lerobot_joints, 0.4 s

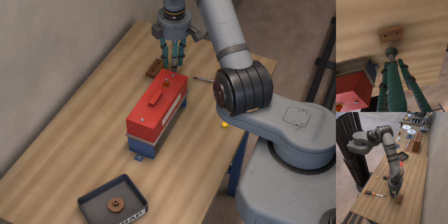R joints 4 42 52 87 -13 48 -88, 517 -317 64, 0 0 -100, 49 -87 0, 38. Torso joints 803. Base. Camera 70 694 1059, 28 -61 -74, -91 -42 0
{"j1.pos": 3.9, "j2.pos": 41.7, "j3.pos": 51.7, "j4.pos": 86.6, "j5.pos": -12.7, "j6.pos": 48.4, "j7.pos": -87.7, "grip.pos": 30, "t1.pos": 802.5, "forward.pos": 0.0, "left.pos": 0.0, "turn_left.pos": 0.0}

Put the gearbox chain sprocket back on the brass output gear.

{"j1.pos": 3.8, "j2.pos": 41.9, "j3.pos": 52.0, "j4.pos": 86.7, "j5.pos": -12.4, "j6.pos": 47.9, "j7.pos": -87.7, "grip.pos": 30, "t1.pos": 802.4, "forward.pos": 0.0, "left.pos": 0.1, "turn_left.pos": 0.0}
